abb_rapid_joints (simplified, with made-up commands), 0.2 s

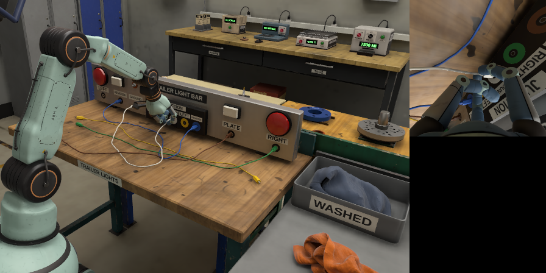R joints -1 7 102 0 31 0, 562 5 908, 47 1 -88, 88 1 47, 15, tips 0 27 100, 9 4 141, -9 4 141. Torso joints 93. Base. Camera -487 -884 1485, 76 50 -42, 57 -82 4
MoveAbsJ [-0.5,6.5,102.0,0.0,30.7,0.0], v10, fine, tool0;
g_MoveTo 15.1;
Set_thumb [0.0,27.3,100.4];
Set_index [8.9,4.1,140.6];
Set_middle [-8.6,3.9,140.9];
Set_torso [93.0];
Set_base [0.0,0.0,0.0];

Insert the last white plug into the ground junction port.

MoveAbsJ [-0.6,7.7,100.2,-0.1,31.3,0.1], v40, fine, tool0;
g_MoveTo 9.8;
Set_thumb [0.0,26.2,100.6];
Set_index [4.9,3.1,138.6];
Set_middle [-4.6,2.9,138.9];
